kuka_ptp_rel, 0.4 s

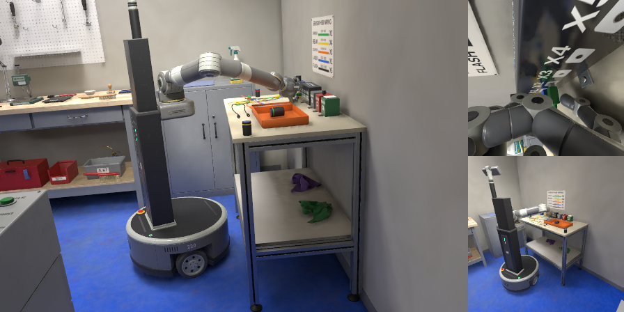R joints 78 74 72 102 6 13 87, 763 -138 920, 80 49 -34, -30 -17 -94, 25, tips 0 -15 167, 30 -53 61, 0 33 177, -30 -54 60. Torso joints 661. Base. Camera -406 -2128 1274, 33 89 -30, 93 -37 -8

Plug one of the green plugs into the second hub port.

PTP_REL {A1 0.06, A2 -1.07, A3 -0.32, A4 1.08, A5 -0.21, A6 -0.74, A7 -0.17}
GRIP(24.8)
SET_thumb({thumb_x 0.0, thumb_y 1.1, thumb_z -0.4})
SET_middle({middle_x 0.0, middle_y 1.2, middle_z 0.9})
